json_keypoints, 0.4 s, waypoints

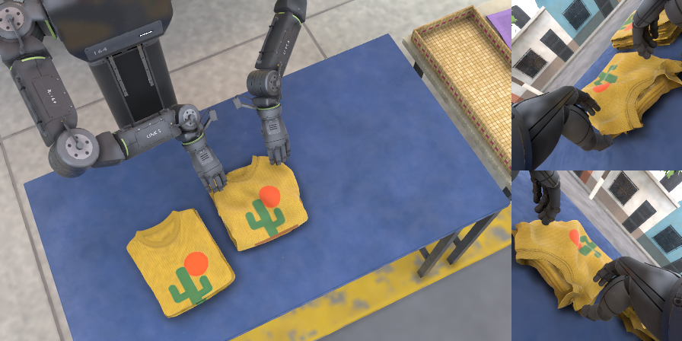R 415 85 838, 9 2 -100, 99 13 9, 43, tips 12 12 104, 17 67 105, 3 68 105, -11 68 102, -24 69 92. L 416 247 844, 10 -2 -100, -98 19 -10, 44, tips 12 -11 104, 17 -67 105, 3 -68 105, -11 -68 102, -23 -70 92. Base. Camera 1100 -58 2268, -41 15 -90, 42 90 -4
{"right": {"points": [404.2, 82.8, 957.6, 383.3, 80.6, 835.3, 445.9, 88.7, 840.8], "thumb": [12.2, 11.5, 104.4], "index": [17.4, 67.1, 105.0], "middle": [2.9, 67.9, 105.1], "ring": [-10.7, 68.2, 102.5], "little": [-23.5, 69.1, 91.7]}, "left": {"points": [404.9, 249.9, 963.3, 385.1, 253.3, 840.7, 447.7, 240.8, 847.1], "thumb": [12.4, -10.9, 104.4], "index": [17.5, -67.5, 105.3], "middle": [3.4, -67.8, 105.2], "ring": [-10.7, -68.0, 102.2], "little": [-23.1, -70.0, 92.0]}, "base": [0.0, 0.0, 0.000]}

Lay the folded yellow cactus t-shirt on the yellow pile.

{"right": {"points": [393.1, 80.7, 913.7, 382.0, 79.3, 790.0, 443.9, 90.1, 800.8], "thumb": [12.3, 11.3, 104.4], "index": [17.3, 67.2, 105.0], "middle": [3.0, 68.0, 105.0], "ring": [-10.6, 68.4, 102.5], "little": [-23.5, 69.3, 91.6]}, "left": {"points": [406.2, 249.6, 914.6, 393.7, 253.1, 791.1, 455.3, 237.7, 801.1], "thumb": [12.5, -10.7, 104.4], "index": [17.4, -67.2, 105.3], "middle": [3.4, -67.6, 105.2], "ring": [-10.7, -67.7, 102.1], "little": [-23.0, -70.0, 92.1]}, "base": [0.0, 0.2, 0.000]}
